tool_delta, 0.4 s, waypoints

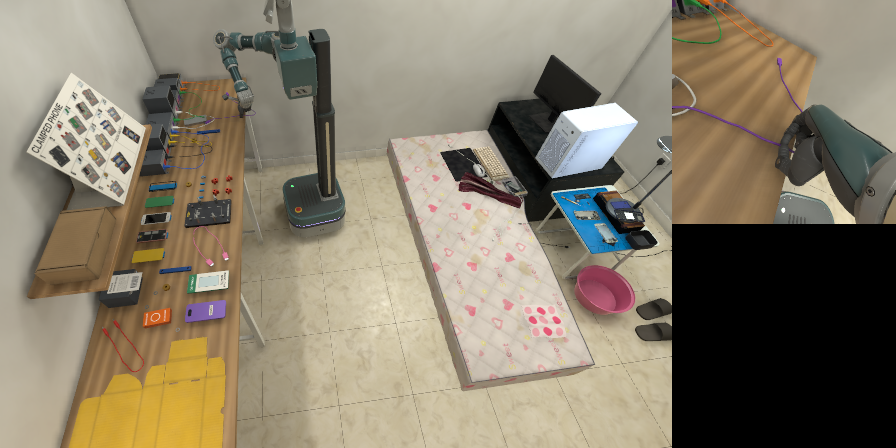R -561 1302 1766, -25 97 -3, -13 0 99, 0, tips 17 39 106, 19 52 108, 7 45 63, -10 43 56, -22 42 51. Base. Camera 1305, -1 80 60, 100 1 0

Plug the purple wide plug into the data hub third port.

R484510461502493491500t501505498i501495497m500500500r500500500l501499500
